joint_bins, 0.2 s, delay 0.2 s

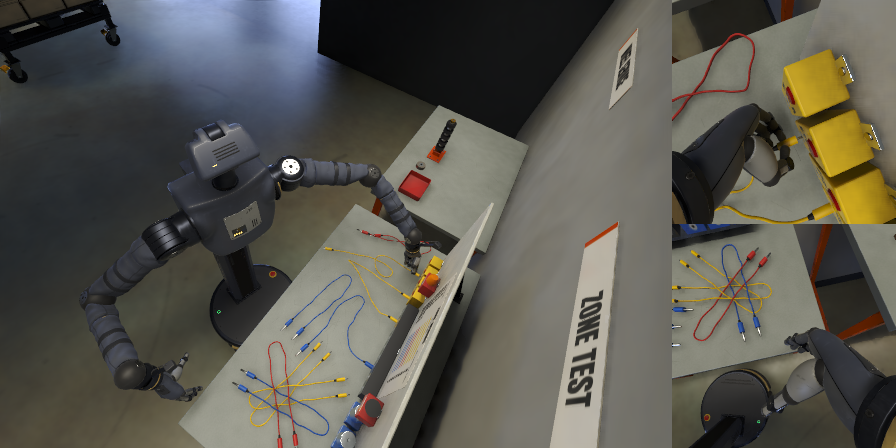R joints -25 49 29 116 74 -85 35, 345 -385 138, -28 58 -77, 85 -23 -48, 96, tips 15 -12 123, 21 106 124, 4 106 125, -13 107 122, -28 104 102. L joints 72 63 -105 61 95 -40 117, 588 536 53, 53 -49 -70, 17 -74 65, 1, tips 18 -35 106, 18 -56 108, 7 -45 63, -10 -43 56, -22 -42 51. Torso joints 816. Base. Camera 712 -247 1311, -36 45 -82, 67 74 11

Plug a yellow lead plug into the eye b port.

128 128 127 128 128 128 128 255 128 128 128 128 128 128 128 128 128 128 128 128 128 128 128 127 124 130 121 131 128 126 0 129 125 126 129 130 125 128 128 128 128 128 128 128 128 128 128 128 128 128
